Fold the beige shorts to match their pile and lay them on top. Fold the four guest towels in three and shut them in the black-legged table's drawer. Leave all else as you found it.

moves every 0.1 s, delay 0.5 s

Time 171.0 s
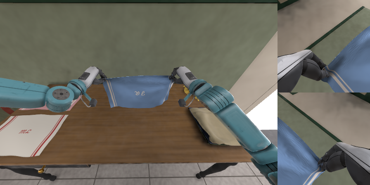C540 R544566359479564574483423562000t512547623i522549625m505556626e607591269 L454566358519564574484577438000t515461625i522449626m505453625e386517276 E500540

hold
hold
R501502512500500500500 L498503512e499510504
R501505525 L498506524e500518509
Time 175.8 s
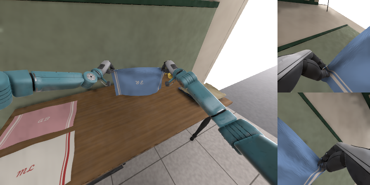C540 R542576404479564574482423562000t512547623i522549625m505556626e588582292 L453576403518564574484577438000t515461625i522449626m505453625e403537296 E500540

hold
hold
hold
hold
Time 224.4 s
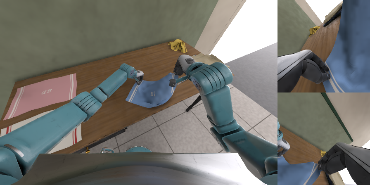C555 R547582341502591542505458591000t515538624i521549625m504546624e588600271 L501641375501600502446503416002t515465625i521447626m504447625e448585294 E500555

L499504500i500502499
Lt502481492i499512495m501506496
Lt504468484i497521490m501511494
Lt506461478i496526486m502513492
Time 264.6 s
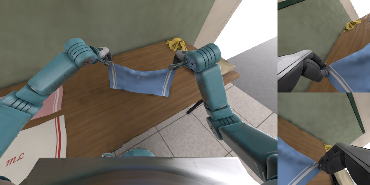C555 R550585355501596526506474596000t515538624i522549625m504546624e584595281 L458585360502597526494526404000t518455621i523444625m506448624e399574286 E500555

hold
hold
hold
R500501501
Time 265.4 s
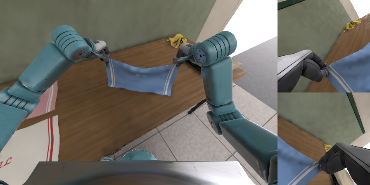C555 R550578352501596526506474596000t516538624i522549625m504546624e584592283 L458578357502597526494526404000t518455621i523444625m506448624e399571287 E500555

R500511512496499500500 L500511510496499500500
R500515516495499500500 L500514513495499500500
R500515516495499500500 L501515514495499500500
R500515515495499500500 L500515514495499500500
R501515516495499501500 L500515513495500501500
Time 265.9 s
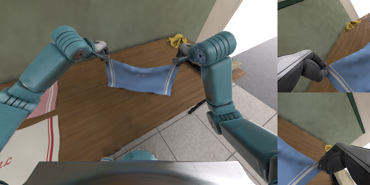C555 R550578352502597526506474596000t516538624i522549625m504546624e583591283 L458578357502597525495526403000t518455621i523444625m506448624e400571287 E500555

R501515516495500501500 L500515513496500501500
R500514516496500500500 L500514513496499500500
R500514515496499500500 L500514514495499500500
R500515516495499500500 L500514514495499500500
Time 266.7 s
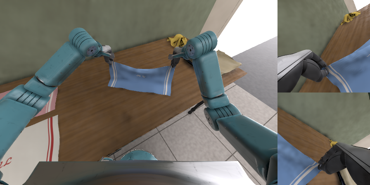C555 R550590365501599512504488599000t516539624i522549625m504546624e580589287 L458590367501599511497511401000t518455621i523444626m506448624e407571291 E500555

R501515516496500500500 L500514514495499500500
R500514516495499500500 L501514514496499500500
R500514515495499500500 L500515513496499500500
R500514515496499500500 L500515513496499500500
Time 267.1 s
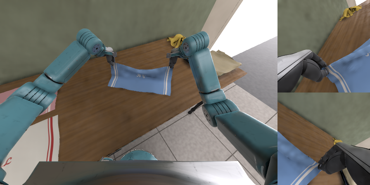C555 R550596371500600504502496600000t516539624i522549625m504546624e577586290 L458597373501600504498504400000t518455621i523444626m506448624e412571294 E500555

R500513513497499500500 L500513511496500500500
R500511510498500500500 L500510509
R501509508498500500500 L500509507498500500500
R500509507 L500509507
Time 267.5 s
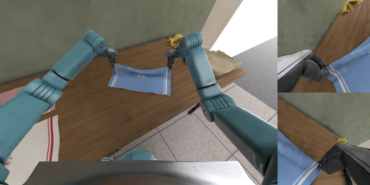C555 R550603378500600496501504600000t516539624i522549625m504546624e574582294 L458603378500600497499497400000t518455621i523443626m506448624e418570297 E500555

R500508507499500500500 L500509508498500500500
R500509507498500500500 L500509508
R501509508498500500500 L501508507498500500500
R500509508498500500500 L500509507
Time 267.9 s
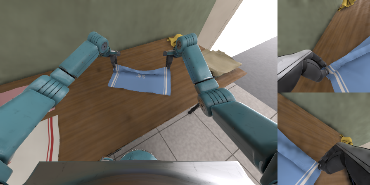C555 R550608382500600491501509600000t516539624i522549625m504546624e571579297 L458608382500600492499492400000t518455621i523443626m506448624e423568299 E500555

R500509507 L500509508499500501500
R500508507499500500500 L500509507498500501500
R500506504 L501505505
hold
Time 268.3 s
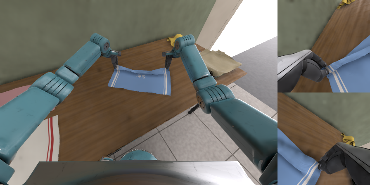C555 R550612385500599488500512599000t516539624i522549625m504546624e569576299 L458612386500599489499489401000t518455621i523443626m506448624e428567301 E500555

R500501500
hold
hold
hold
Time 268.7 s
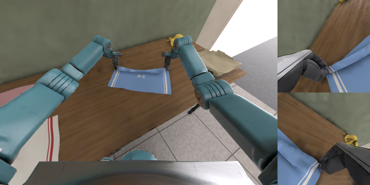C555 R550615388500599486500514599000t516539624i522549625m504546624e567572301 L458615388500599486499486401000t518455621i523443626m506448624e433564303 E500555

hold
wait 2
R501498498501502500500 L499498503502501500500
R501496497502503500500 L498496506503502499500
R502494497503503500500 L498494507503503499500
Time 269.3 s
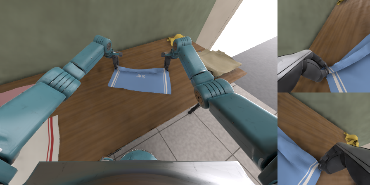C555 R550615388500599486500514599000t516539624i522549625m504546624e567572301 L458615389500599486499486401000t518455621i523443626m506448624e433564303 E500555

R503494497503503500500 L499494507503503500500
R503495497503504499500 L499494508503503500500
R502496497502504499500 L499495508503503500500
R501497498501502500500 L499497505502502500500
hold
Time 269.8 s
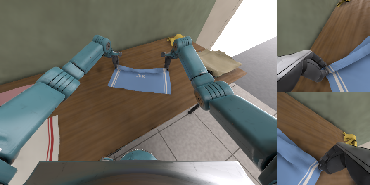C555 R550614387499599489504511599000t516539624i522549625m504546624e568575299 L458614391500599489496489401000t518455621i523443626m506448624e433563303 E500555

R500500500
hold
hold
B502499500
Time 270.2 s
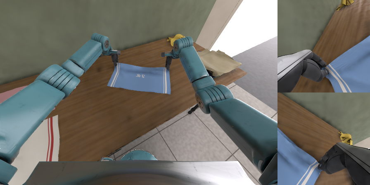C555 R551612386500600493508507599000t516539624i522549625m504546624e570577298 L457612394500600493493493401000t518455621i523443626m506448624e434562304 E500555

B511497500
L500500500 B524494500
B531493500
B526494500
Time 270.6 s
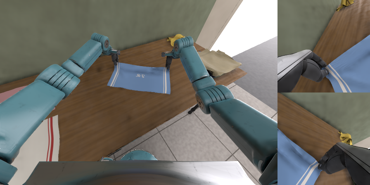C555 R551612386499600492508508599000t516539624i522549625m504546624e570577298 L457612394500600493492493401000t518455621i523443626m506448624e434562304 E500555

B513497500
hold
hold
hold
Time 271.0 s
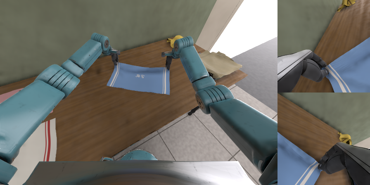C555 R551612386499600492508508599000t516539624i522549625m504546624e570577298 L457612393500600493493493401000t518455621i523443626m506448624e433562303 E500555

hold
hold
hold
hold
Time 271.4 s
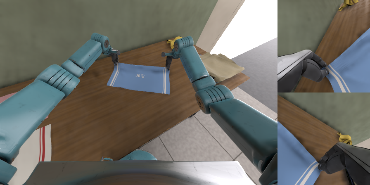C555 R551612387499600493508508599000t516539624i522549625m504546624e570577298 L457612394500600493493493401000t518455621i523443626m506448624e434562304 E500555

hold
hold
hold
hold
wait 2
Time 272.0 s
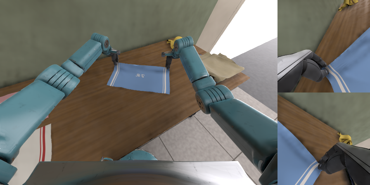C555 R551612386499600492508508599000t516539624i522549625m504546624e570577298 L457612393500600493492493401000t518455621i523443626m506448624e434562304 E500555

hold
hold
hold
hold
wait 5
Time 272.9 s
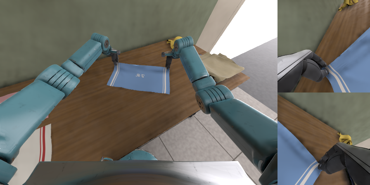C555 R551612386499600492508508599000t516539624i522549625m504546624e570577298 L457612393500600493492493401000t518455621i523443626m506448624e434562304 E500555

hold
hold
hold
hold
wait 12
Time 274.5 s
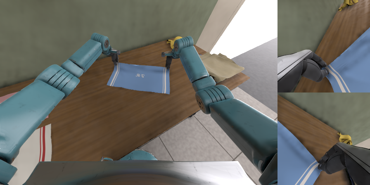C555 R551612386499600492508508599000t516539624i522549625m504546624e570577298 L457612393500600493493493401000t518455621i523443626m506448624e434562304 E500555

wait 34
R499500500
R495500500 L495500498 B500499498
R489500500500499500500 L488500496500499500500 B502497494
R482500500500498500500 L481500493500497500500 B504495490
R476500500500497500500 L475500491500497500500 B505492487
R470500499500496500500 L468501487500497500500 B506490484
R465500497500496500500 L465500485500496500500 B507490481
R463500497500496500500 L463500484499496500500 B507489479
R463500497500496500500 L462501483499496500500 B507489479
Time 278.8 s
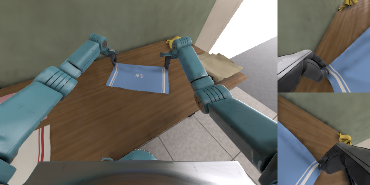C555 R547612386499600492507508599000t516539624i522549625m504546624e567577298 L453612392500600493494493400000t518455621i523443626m506448624e429564302 E500555

R465500497500496500500 L464500483500496500500 B507489481
R467500496500496500500 L468500484500496500500 B507490482
R471500496500497500500 L472500486499497500500 B506492485
R479500497500498500500 L479500489499498500500 B505494488
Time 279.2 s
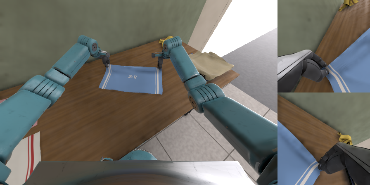C555 R533612385500600492501508600000t516539624i522549625m504546624e560576299 L439612386500600493500493400000t518455621i523443626m506448624e415569296 E500555

R485499498500498500500 L485500492500498500500 B503495492
R492500499 L492501496 B501497496
hold
hold
